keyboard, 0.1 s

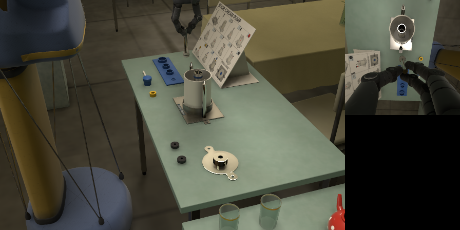R 39 572 1499, -2 100 0, -96 -2 -27, 0, tips 0 -11 176, 15 15 178, -15 4 176. Base. Camera 876, -2 55 84, 100 3 0

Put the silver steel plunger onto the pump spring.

> d8 r3 s21
